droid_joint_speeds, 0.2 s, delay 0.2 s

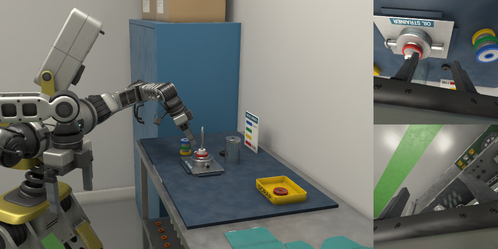R joints -9 121 26 116 -56 88 -145, 339 -319 1036, 0 0 -100, 0 100 0, 110. L joints 127 87 -112 133 -104 91 -110, 375 368 962, 40 19 -90, -44 90 0, 63. Torso joints 331. Base. Camera 874 -999 1440, -34 90 -28, 93 36 0

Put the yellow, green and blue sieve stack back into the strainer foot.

[0.00, 0.00, 0.00, 0.00, 0.00, 0.00, 0.00, 0.00, 0.00, 0.17, 0.09, -0.38, 0.37, 0.34, -0.09, 0.42, 0.000, 0.000, 0.000, 0.00]
